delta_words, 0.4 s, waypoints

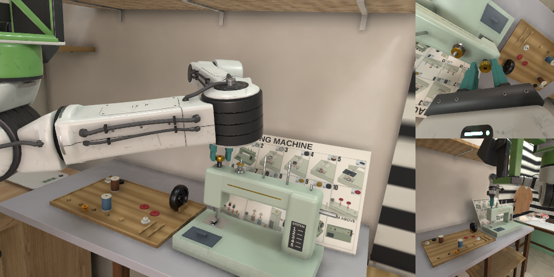R 54 295 873, 0 100 0, -99 0 -16, 32. Base. Camera 540, 2 27 96, 100 -6 0

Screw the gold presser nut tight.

R down 1 ccw 51 B500500500
